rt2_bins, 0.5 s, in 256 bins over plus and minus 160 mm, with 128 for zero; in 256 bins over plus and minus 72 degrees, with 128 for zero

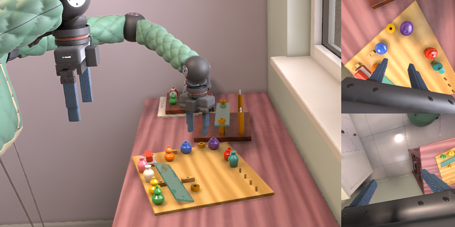R 524 -525 1181, 0 0 -100, 0 100 0, 110. L 741 146 869, -3 0 -100, 81 -59 -3, 50. Base. Camera 755 -1461 1463, -6 95 -31, 100 4 -7

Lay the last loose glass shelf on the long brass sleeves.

0 128 128 128 128 128 128 0 101 77 123 129 129 164 129 128 128 128
